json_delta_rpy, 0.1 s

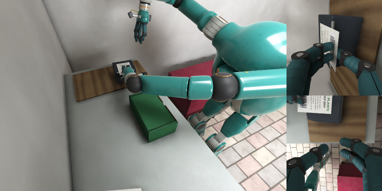R 455 -402 196, 24 14 -96, 3 -99 -14, 20, tips 0 -19 146, 12 18 146, -12 18 146. L 589 -273 87, -11 -91 -40, 4 40 -91, 0, tips 0 8 146, 12 -9 147, -12 -9 147. Base. Camera 755 340 530, -29 -66 -70, -92 40 0

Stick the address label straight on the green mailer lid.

{"left": {"position": {"x": 0.1, "y": 0.2, "z": 2.3}, "thumb": {"thumb_x": 0.0, "thumb_y": -3.8, "thumb_z": -1.9}, "index": {"index_x": 0.0, "index_y": 2.4, "index_z": -0.9}, "middle": {"middle_x": 0.0, "middle_y": 3.3, "middle_z": -1.0}}}
